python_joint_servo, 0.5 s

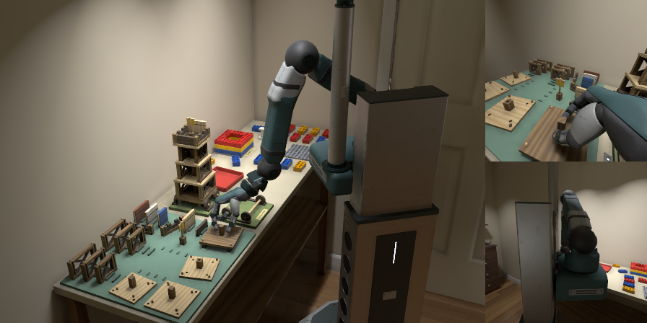R joints -97 44 125 -39 49, -45 531 56, -49 29 -82, 49 87 2, 13, tips 15 27 124, 16 67 125, 6 43 74. Torso joints 676. Base. Camera -1365 679 931, 89 -15 -44, -18 -98 -3
arm.servo_j([-1.701, 0.772, 2.178, -0.682, 0.848])
arm.gripper.move(0.013)
arm.move_thumb(0.015, 0.027, 0.124)
arm.move_index(0.016, 0.067, 0.125)
arm.move_middle(0.006, 0.043, 0.074)
torso.move(0.676)
base.move(0.000, 0.000, 0.000)

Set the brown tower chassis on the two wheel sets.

arm.servo_j([-1.699, 0.775, 2.179, -0.686, 0.847])
arm.gripper.move(0.006)
arm.move_thumb(0.015, 0.032, 0.124)
arm.move_index(0.015, 0.063, 0.125)
